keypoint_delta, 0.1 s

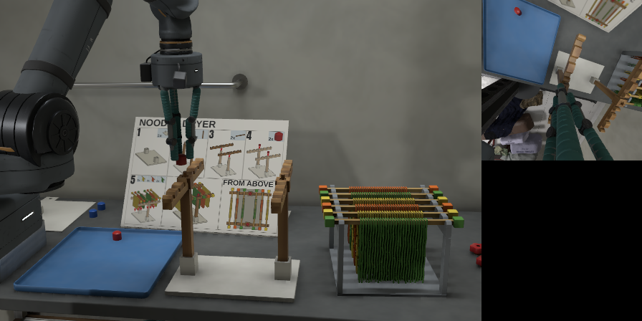R -128 306 1207, 0 100 0, 63 0 78, 21. Base. Camera 581, -1 26 97, 100 2 0

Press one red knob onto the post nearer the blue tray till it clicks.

R507500495513501515487501483 B500500500
